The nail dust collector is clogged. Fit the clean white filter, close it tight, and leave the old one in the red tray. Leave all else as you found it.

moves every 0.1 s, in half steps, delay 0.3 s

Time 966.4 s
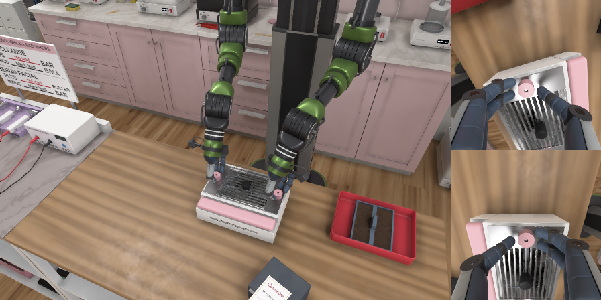C544 R485698426500600500530500595030t500476645i512523647m488523647e505626527 L534698405500600500429500430031t500525645i512477647m488477647e598626485

Rt500517494i500487496m500488496 Lt500474487i500522492m500521491
Rt500527488i500479492m500480492 Lt500476488m500518492
R501500504502504499500t500530485i500478490m500479491 L501498504500504500500t500475487m500518492
R501498504502530499500 L501498504500530500500t500474487i500520492m500519492
R502498506502560499500t500528486 L503498503500562500500
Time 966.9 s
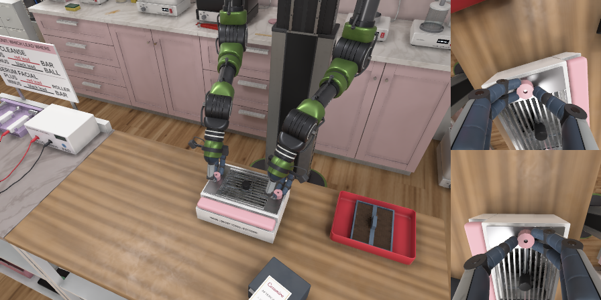C544 R485699426500600500530500595019t500480645i512516646m488516646e505626527 L534699404500600499429499430017t500519644i512484646m488484646e598626485

R504498505500594500500 L503498503500596500500
R504498505500618500500i500480491 L503498503500620500500
R503498503499632502500 L503498503501634502500
R503498503499638502500 L501498504501640502500
R502498501501640504500 L502498501501642504500
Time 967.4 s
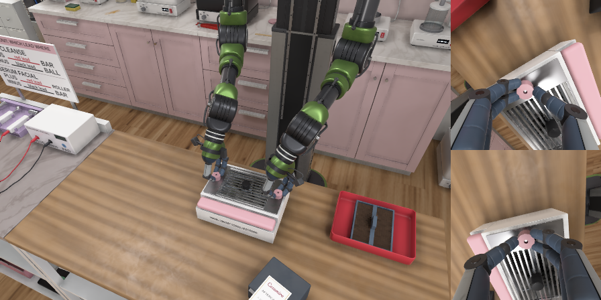C544 R485699426501600501552499585017t500481644i512515646m488515646e505626525 L534699404501600500414501450017t500518644i512484646m488484646e598626483

R502498501501640504500 L502496501501644504500
R502498501503640503500 L502496501501644502500
R502498501503640503500 L502496501502644501500
R502496501502640501500 L502496501502642499500
R502496501502638501500 L502496501502642499500
